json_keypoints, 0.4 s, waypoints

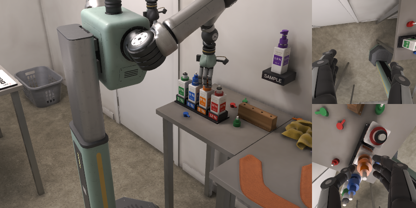R 495 -28 1025, 0 1 -100, -76 -65 0, 44, tips 0 -31 145, 23 29 146, 0 30 146, -23 30 146. L 442 428 1157, 0 0 -100, 0 -100 0, 126, tips 0 76 145, 23 -74 147, 0 -74 147, -23 -74 147. Base. Camera -411 -1212 1720, 41 78 -48, 88 -48 -3
{"right": {"points": [495.7, -28.8, 1145.3, 519.6, -7.6, 1025.4, 471.1, -48.8, 1025.3], "thumb": [0.0, -31.5, 145.0], "index": [23.0, 29.4, 146.2], "middle": [0.0, 29.8, 146.5], "ring": [-23.0, 29.5, 146.4]}, "left": {"points": [442.4, 428.2, 1277.0, 442.2, 354.9, 1157.2, 442.2, 501.0, 1156.9], "thumb": [0.0, 75.7, 144.9], "index": [23.0, -74.1, 146.5], "middle": [0.0, -74.1, 146.5], "ring": [-23.0, -74.1, 146.5]}, "base": [0.0, 0.0, 0.000]}

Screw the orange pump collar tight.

{"right": {"points": [494.3, -28.6, 1144.7, 493.7, 3.8, 1024.9, 494.2, -59.8, 1024.6], "thumb": [0.0, -31.4, 145.1], "index": [23.0, 29.5, 146.2], "middle": [0.0, 29.5, 146.5], "ring": [-23.0, 29.6, 146.3]}, "left": {"points": [442.2, 428.0, 1277.1, 442.0, 354.9, 1157.2, 442.0, 501.0, 1157.0]}}
